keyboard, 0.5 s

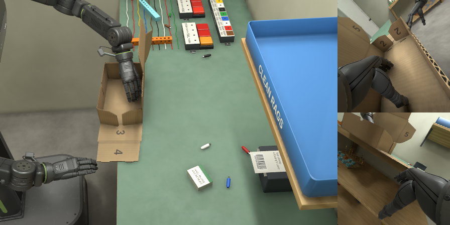R -293 1036 729, 33 87 37, 87 -43 24, 81, tips 13 -11 103, 18 89 104, 4 89 105, -10 90 102, -24 88 86. L -155 962 1028, 2 100 -3, -31 3 95, 81, tips 13 9 102, 18 -89 104, 3 -90 105, -11 -90 102, -23 -88 86. Base. Camera 1835, 0 72 69, 100 0 0

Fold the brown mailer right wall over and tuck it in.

R> d38 r19 s5 L> x10
